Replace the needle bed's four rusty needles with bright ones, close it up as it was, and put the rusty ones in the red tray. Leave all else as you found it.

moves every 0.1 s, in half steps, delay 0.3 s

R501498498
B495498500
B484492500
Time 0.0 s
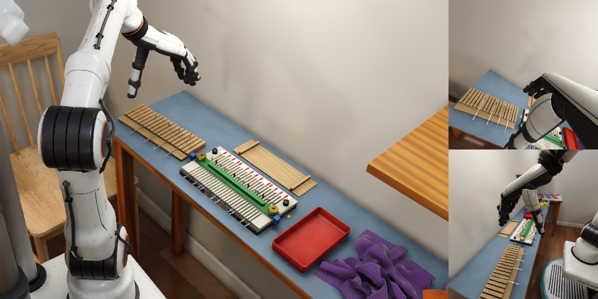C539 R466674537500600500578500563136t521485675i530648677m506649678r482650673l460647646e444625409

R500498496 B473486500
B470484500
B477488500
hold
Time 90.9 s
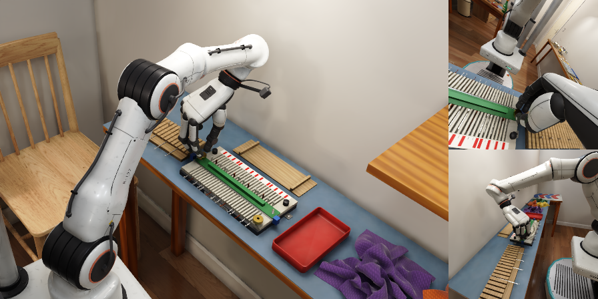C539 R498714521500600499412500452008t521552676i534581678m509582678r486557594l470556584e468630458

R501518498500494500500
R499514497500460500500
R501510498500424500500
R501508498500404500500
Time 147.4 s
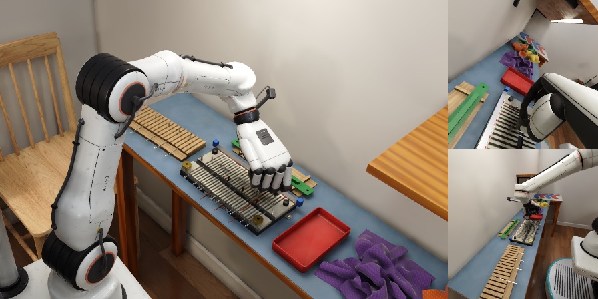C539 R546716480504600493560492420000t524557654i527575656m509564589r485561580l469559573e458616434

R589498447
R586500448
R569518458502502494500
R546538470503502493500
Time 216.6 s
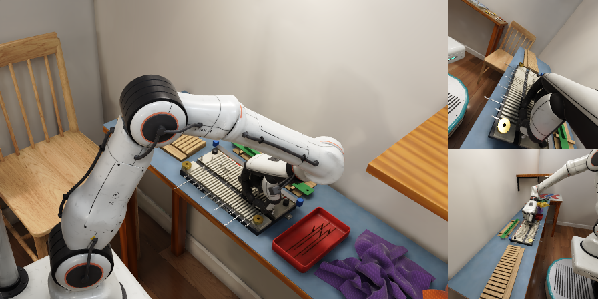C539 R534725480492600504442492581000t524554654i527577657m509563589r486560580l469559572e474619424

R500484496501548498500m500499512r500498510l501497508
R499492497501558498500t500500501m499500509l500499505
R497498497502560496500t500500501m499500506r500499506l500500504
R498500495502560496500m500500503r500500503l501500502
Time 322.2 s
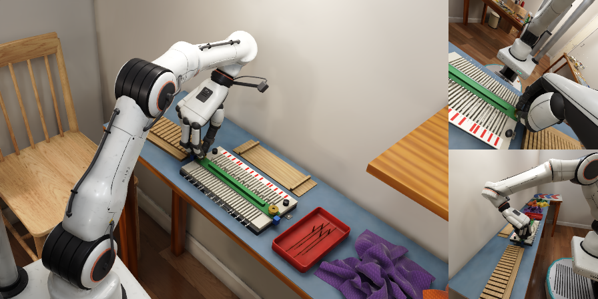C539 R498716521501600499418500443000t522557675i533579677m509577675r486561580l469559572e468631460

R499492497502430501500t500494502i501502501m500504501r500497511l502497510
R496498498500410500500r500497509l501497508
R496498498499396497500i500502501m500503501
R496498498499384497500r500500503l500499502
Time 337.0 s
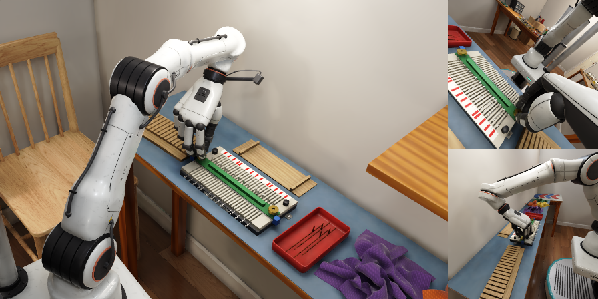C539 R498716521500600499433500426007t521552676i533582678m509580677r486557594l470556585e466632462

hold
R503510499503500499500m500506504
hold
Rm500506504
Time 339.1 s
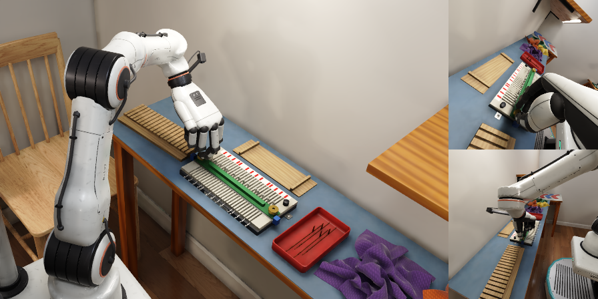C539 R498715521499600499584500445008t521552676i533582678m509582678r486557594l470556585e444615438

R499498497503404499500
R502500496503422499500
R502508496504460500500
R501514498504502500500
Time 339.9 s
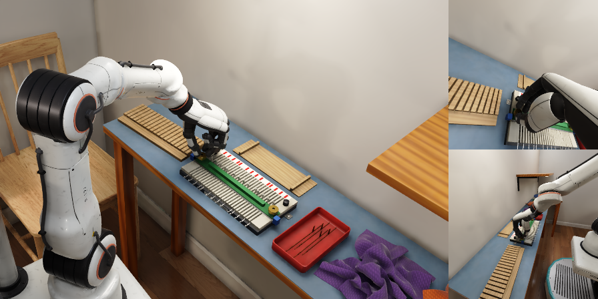C539 R498716521500600500593500538008t521552676i533582678m509581677r486557594l470556585e440611415

R498510499497604503500m500501502
R496510500498608504500m500502502
R497512501499612502500m500502502
R497512501499614502500m500502502
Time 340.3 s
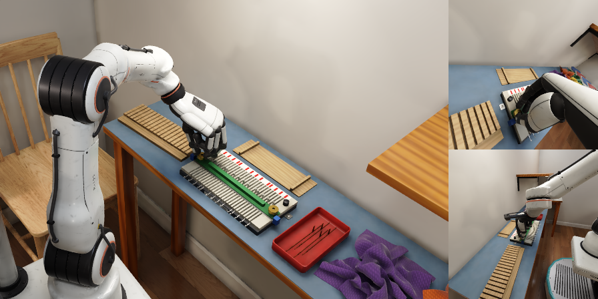C539 R498716521501600501595499468008t521552676i533582678m509580677r486557594l470556585e444615435

R497512501498616504500
R499512502500618504500
R501512503501618503500
R502512501501618503500m500502503
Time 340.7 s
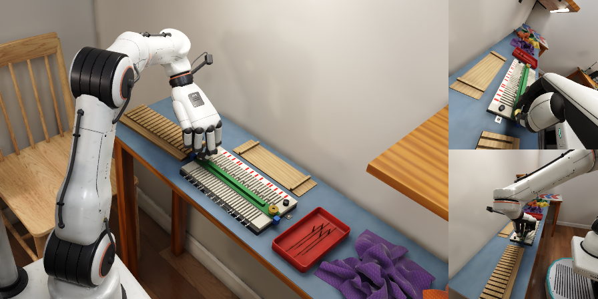C539 R498716521502600501538500408008t521552676i533582678m509581677r486557594l470556585e452624456

R502512501501610503500
R504510500501604503500
R504510500504592502500
R503502499504562502500m501504503
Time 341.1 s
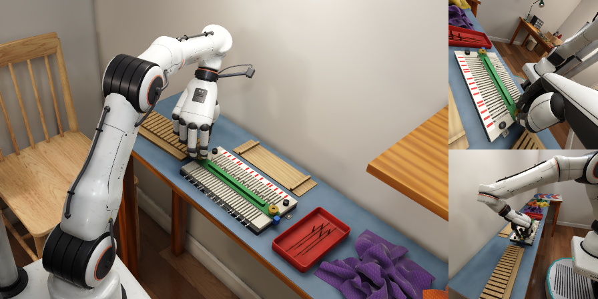C539 R498716521501600499462500407008t521552676i533582678m509581677r486557594l470556585e462631463

R503492497502522501500
R501492498503474499500m501505503
R498494499503434499500
R496496498500412500500m500499499
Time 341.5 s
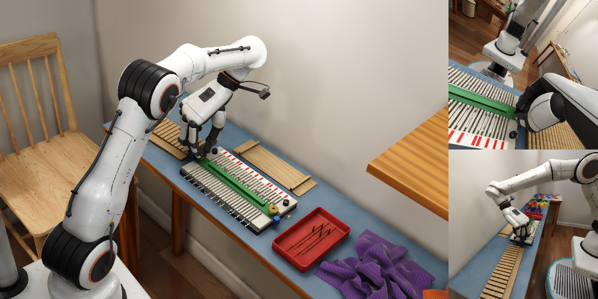C539 R498716521500600499413499450007t521552676i533582678m509580678r486557594l470556585e469631459

R496498498500396500500m499497498
R496500498500386500500
R497498497499384497500m500499499
R497498497497384497500
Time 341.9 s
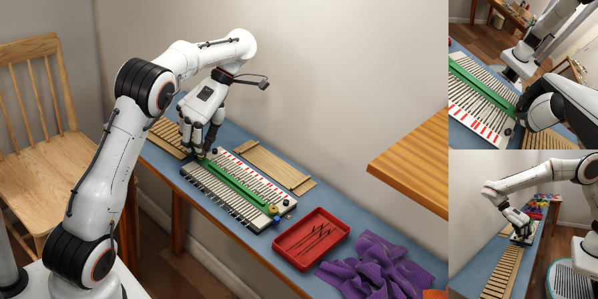C539 R498715521500600501440500420010t521552676i533582678m510584680r486557594l470556585e465631462

R499496497499384497500
R499496497499384497500
R498496495501386498500
R497496497501390498500
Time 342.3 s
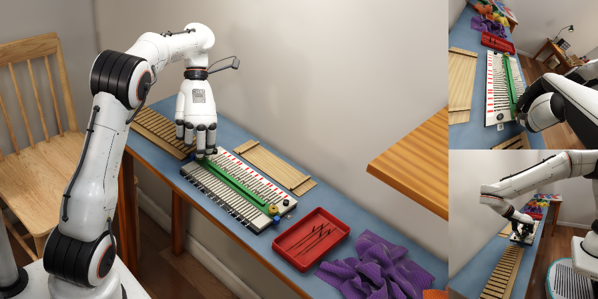C539 R498715521499600500534500406008t521552676i533582678m509582678r486557594l470556585e451622453

R499496497501396498500
R499496497503398499500
R500496496503402499500
R500496496503404499500
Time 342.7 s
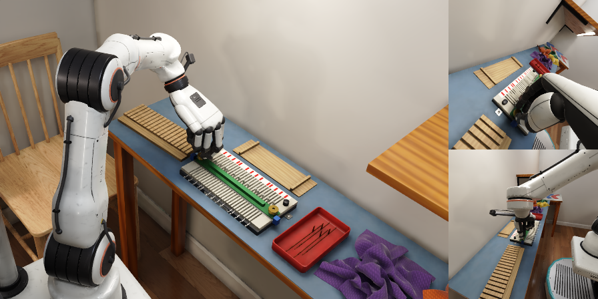C539 R498715521499600499593500464008t521552676i533582678m509582678r486557594l470556585e443614432

R500496496503422499500
R502496496504460500500
R501496498504488500500
hold
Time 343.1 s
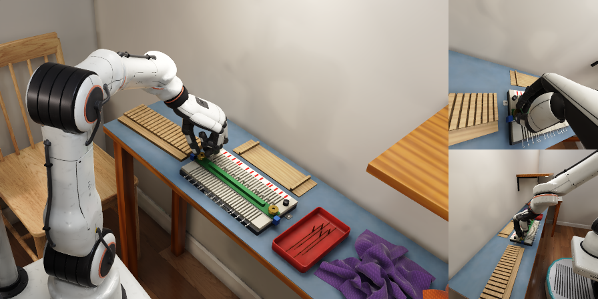C539 R498715521500600498594501535008t521552676i533582678m509582678r486557594l470556585e439611413

R501498498
hold
hold
R501500498
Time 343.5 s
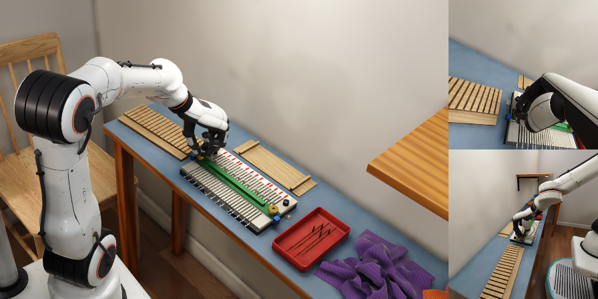C539 R498715521500600500589500546008t521552676i533582678m509582678r486557594l470556585e438611411

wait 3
R501510498
R499518497500506500500
R499514497499536502500
R497512497499570502500
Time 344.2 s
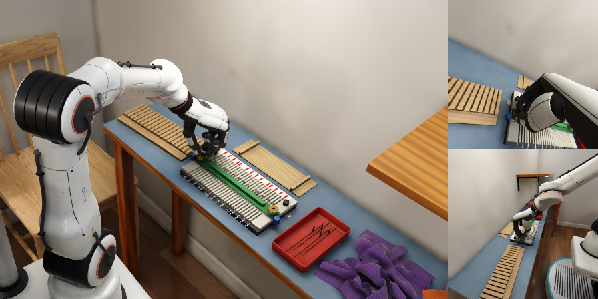C539 R498715521500600500589500545008t521552676i533582678m509582678r486557594l470556585e438611411

R496512498497588501500
R496512498497596501500
R496512498497602501500m499501502
R496512498497604503500m499502502
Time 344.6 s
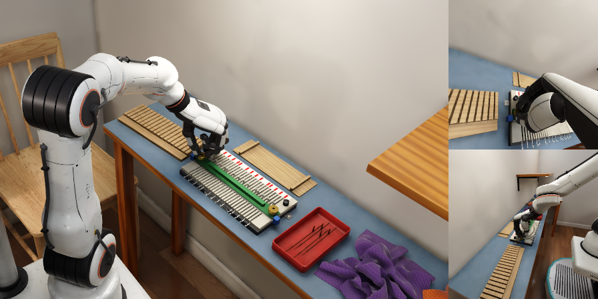C539 R498716521500600501599499512008t521552676i533582678m509581677r486557594l470556585e441612422

R498512499498608504500
R498512499498614504500
R497510501498616504500
R499510502498618504500m501503503
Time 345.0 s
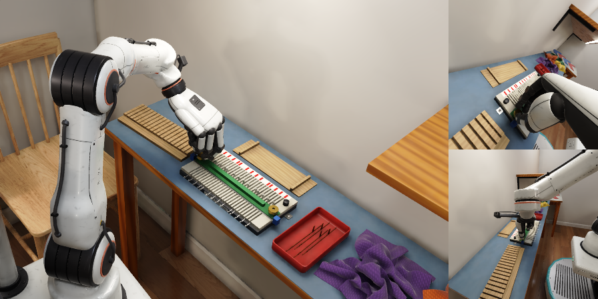C539 R498716521501600501579500439008t521552676i533582678m508580677r486557594l470556585e447618445

R499512502501616503500
R502512501501616503500m501503503
R504512502501616503500
R504512502501608503500
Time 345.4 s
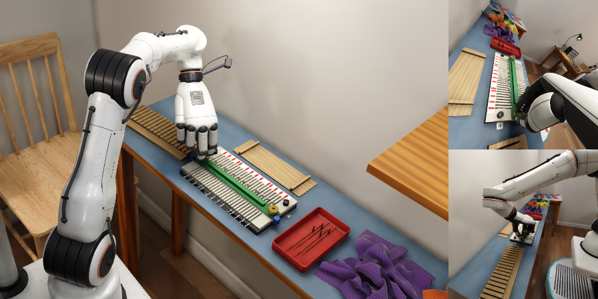C539 R498716521501600500514500401008t521552676i533582678m508581677r486557594l470556585e455626459

R504512500502598501500
R503506497502574501500m500503503
R503496497504536502500
R503492499504494500500
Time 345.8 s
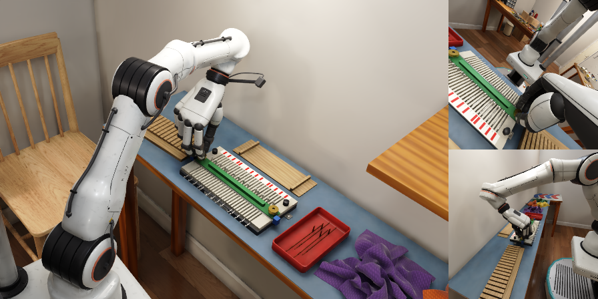C539 R498716521500600499427499431008t521552676i533582678m509581677r486557594l470556585e468632461

R501494498503448499500
R498496499500418500500
R496498498500402500500m500498498
R496500498501390498500
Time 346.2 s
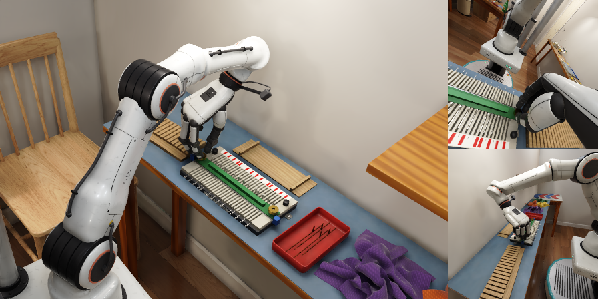C539 R499715521500600500418500443009t521552676i533582678m509584680r486557594l470556585e468631460

R497498497499384497500
R497498497497384497500
R497498497499384497500
R497496497499382497500
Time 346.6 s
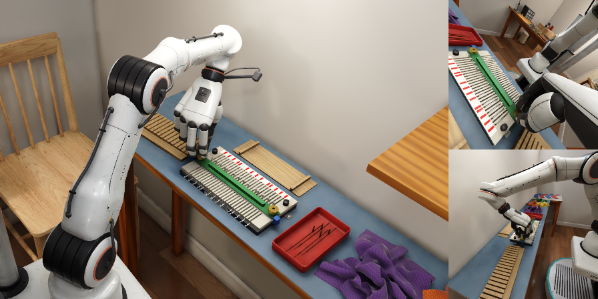C539 R498715521499600501481501402008t521552676i533582678m509582678r486557594l470556585e458628460

R500496496499386497500
R499496497501386498500
R499496497501392498500
R497496497501398498500
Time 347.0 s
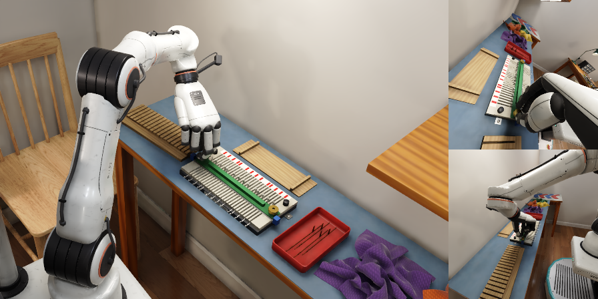C539 R498716521499600500564500423008t521552676i533582678m509582678r486557594l470556585e447618445

R498498495503400499500
R500498496502404501500
R502498496503410499500
R501504498504444500500
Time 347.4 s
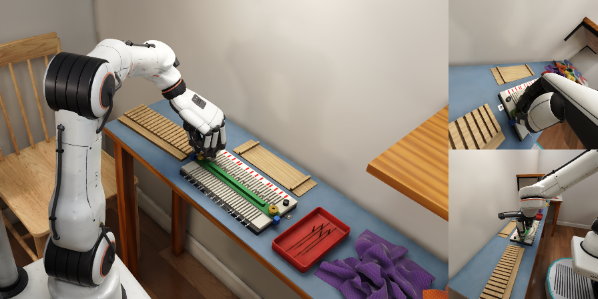C539 R498716521500600499600500494008t521552676i533582678m509582678r486557594l470556585e441612422

R500512496504482500500
R499514497503530499500
R498506499502570501500
R500506500500590500500m500499499
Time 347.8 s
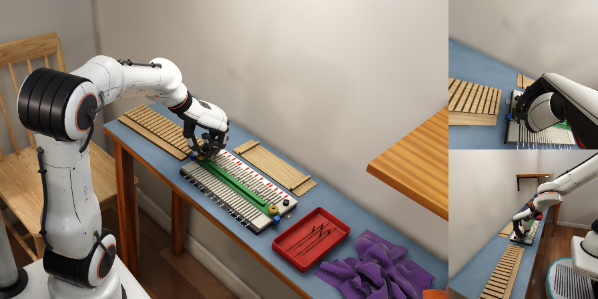C539 R498716521500600499589501545008t521552676i533582678m509582678r486557594l470556585e439611412

R500506500498598499500t501499500
R500506500498602499500
R500506500497604501500i501500500
R499506502497610501500t502500501
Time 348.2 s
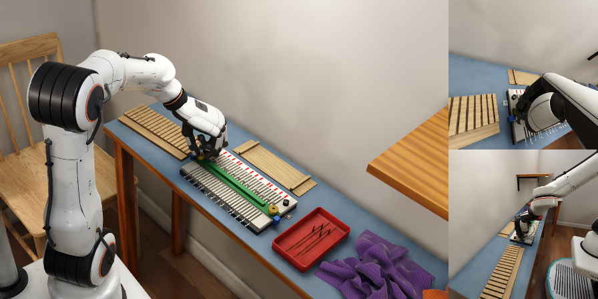C539 R498717521500600501600500494008t520552676i533581678m509582678r486557594l470556585e442613427

R501506503497616501500
R502506501497616503500t503500501i500501500
R502506501498616504500
R504506502499616502500
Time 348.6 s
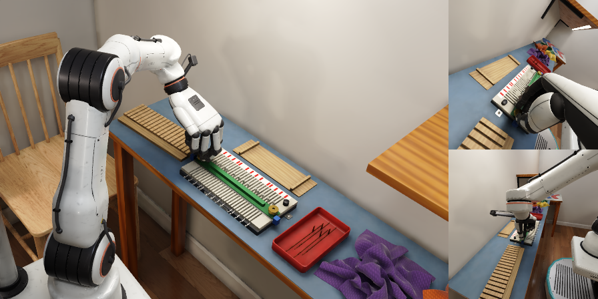C539 R498717521501600501564500424009t520551677i534581678m509582678r486557594l470556585e449620450

R504506500499618502500t503499500m499498500
R504506500499618502500
R503506497501608503500t504499500
R503504497501598503500i499499500
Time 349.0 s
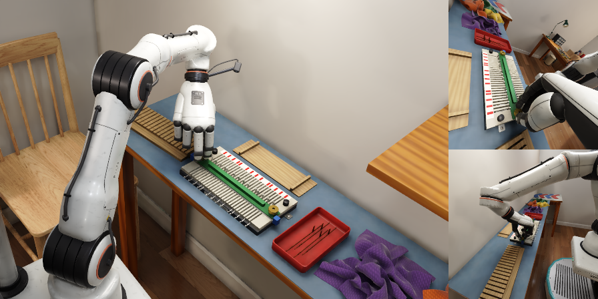C539 R498717521501600500482501402009t520552677i534582678m509583678r486557594l470556585e461630462

R503504497501576503500
R503504497501538503500
R502504496502510501500
R502504496t502499501m501498500
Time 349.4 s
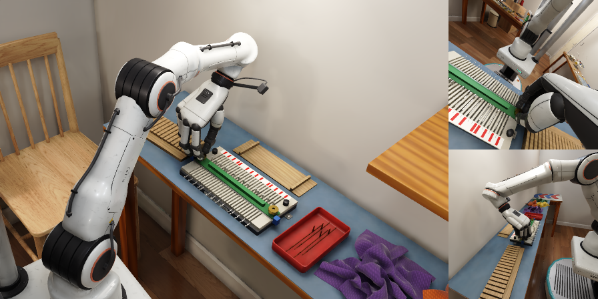C539 R498717521501600499418500443009t522552676i534582678m508582678r486557594l470556585e469631459

Rm501498499
R502500496i500498500
R502490496i500498499
R502486496500482500500
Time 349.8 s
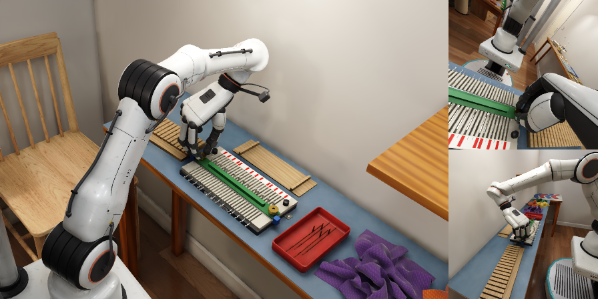C539 R498717522500600500412500452009t522552677i533582678m509581679r486557594l470556585e469630458

R502490496502448501500t500499500
R498496499500420500500t498500500i500501501m500500499
R498498499499402497500t498501499m500501500
R496498498498390499500
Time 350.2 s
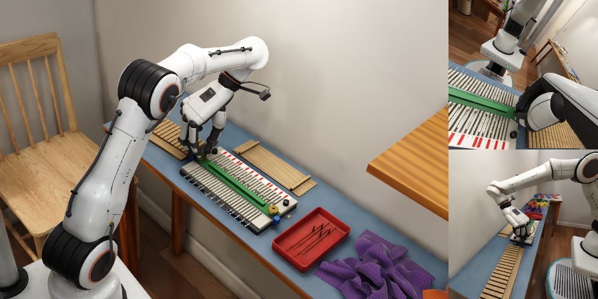C539 R498715521500600500419500442008t524551677i533580677m509580678r486557594l470556585e468631460

R497498497498386499500m500501501
R497498497499384497500
R497498497499384497500
R497496497499384497500
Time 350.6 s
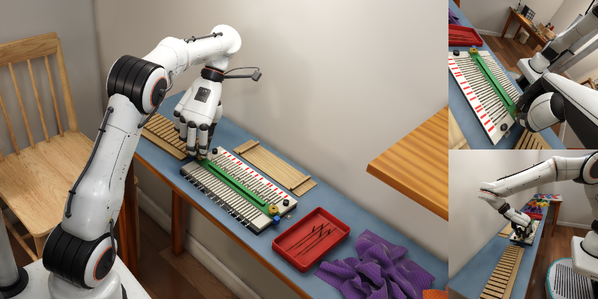C539 R498715521499600501481501402008t522552676i533581678m509581677r486557594l470556585e458628461

R499496497499382497500
R499496497501386498500
R499496497501394498500
R498496495501398498500
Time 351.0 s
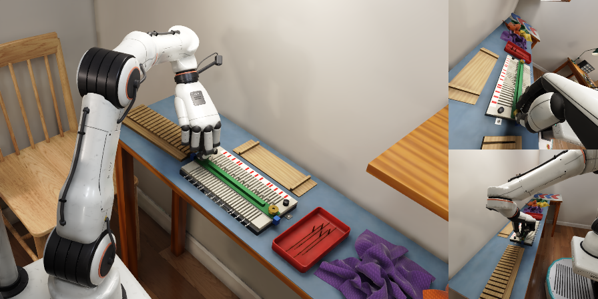C539 R498716521499600500555501416008t522552676i533581678m509581678r486557594l470556585e449621451

R498496495503400499500
R500496496502404501500
R500498496503410499500
R501506498504442500500
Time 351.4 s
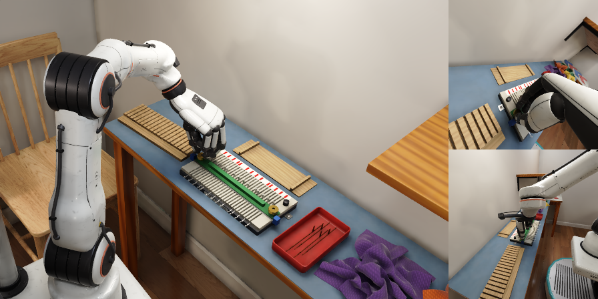C539 R498716521499600499600500494008t522552676i533581678m509581678r486557594l470556585e441612422

R501516498504484500500
R499516497503532499500
R497512497500570500500
R496512498500588500500m500503502
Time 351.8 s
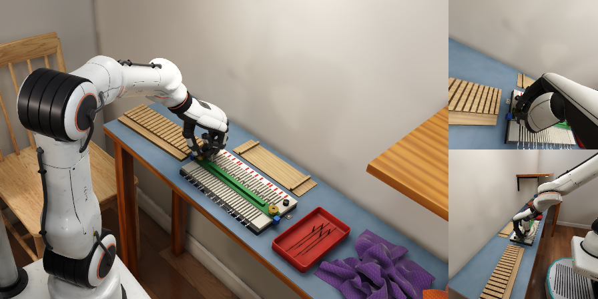C539 R498716521500600499589500545007t522552676i533581678m509580677r486557594l470556585e439611412

R498512499499596502500
R498512499499602502500m500504503
R497512501497608501500
R496512500497612503500t500499501
